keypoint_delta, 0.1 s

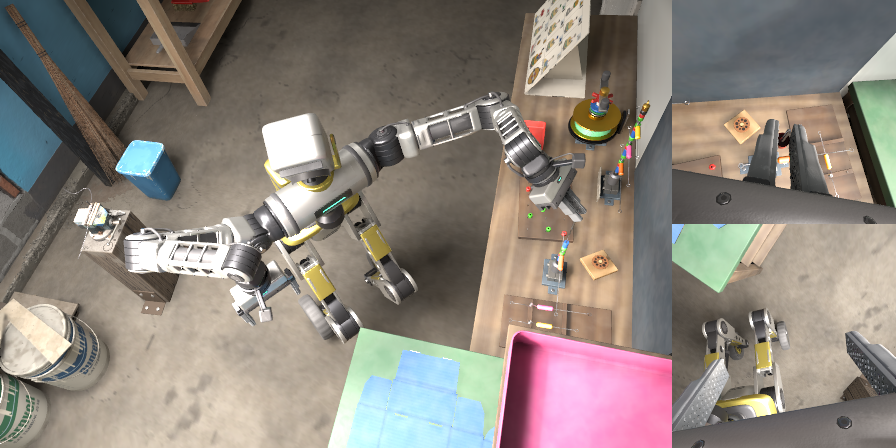R -340 1034 452, 0 100 0, -83 0 -56, 110. L 355 1067 633, 58 71 -40, -57 0 -82, 12. Base. Camera 1388, -16 84 52, 98 19 0

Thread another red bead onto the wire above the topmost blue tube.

R500500500 L500545500502499503497500496 B500500500
